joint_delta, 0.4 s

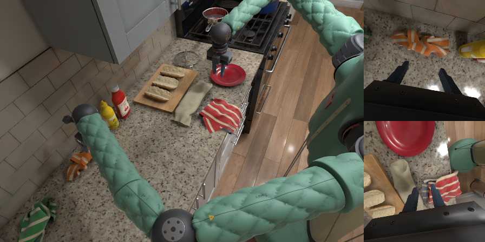R joints 108 59 -107 127 -83 82 -11, 612 -240 612, 0 2 -100, -98 21 0, 31. L joints 89 40 -88 75 80 -75 28, 1014 297 586, 31 -5 -95, -15 -99 0, 77. Torso joints 716. Base. Camera 411 681 1366, 27 -58 -76, -94 -33 -8

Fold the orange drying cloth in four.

R503491502500502511467500 L501472488432507529468500 T498 B500500500
